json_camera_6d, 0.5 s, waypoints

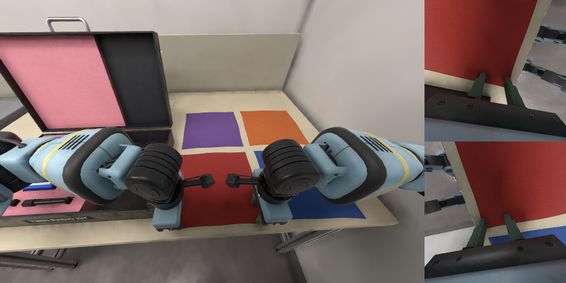R 125 188 387, -1 70 71, -5 -71 70, 40. L -90 195 380, 1 70 71, 7 71 -70, 41. Base. Head 0 45. Camera 422, 0 -71 -71
{"right": {"position": [0.125, 0.188, 0.387], "rotation": [-0.999, 0.030, -0.045, -0.053, -0.712, 0.700], "gripper": 0.040}, "left": {"position": [-0.090, 0.195, 0.380], "rotation": [0.998, -0.054, 0.043, 0.069, 0.710, -0.701], "gripper": 0.041}, "base": [0.000, 0.000, 0.000], "head": [0.000, 0.787]}

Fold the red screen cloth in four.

{"right": {"position": [0.125, 0.190, 0.390], "rotation": [-0.999, 0.030, -0.045, -0.053, -0.712, 0.701], "gripper": 0.040}, "left": {"position": [-0.090, 0.198, 0.383], "rotation": [0.998, -0.054, 0.043, 0.069, 0.710, -0.701], "gripper": 0.038}, "base": [0.000, 0.000, 0.000], "head": [0.000, 0.787]}
